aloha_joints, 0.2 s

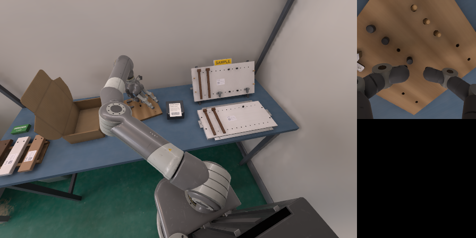R joints -42 75 -75 62 30 105 87, 735 116 65, -7 -9 -99, -72 -68 11, 19, tips 0 -23 158, 30 124 157, 0 20 160, -30 124 157. Torso joints 736. Base. Head -23 53. Camera 10 128 747, 56 -24 -80, -39 -92 0
[-0.728, 1.306, -1.315, 1.077, 0.530, 1.832, 1.515, 0.13, 0.000, -0.023, 0.158, 0.030, 0.124, 0.157, 0.000, 0.020, 0.160, -0.030, 0.124, 0.157, 0.736, 0.000, 0.000, 0.000, -0.398, 0.919]

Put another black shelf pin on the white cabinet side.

[-0.697, 1.327, -1.294, 1.023, 0.521, 1.858, 1.522, 0.13, 0.000, -0.023, 0.158, 0.030, 0.124, 0.157, 0.000, 0.020, 0.160, -0.030, 0.124, 0.157, 0.736, 0.000, 0.000, 0.000, -0.396, 0.919]
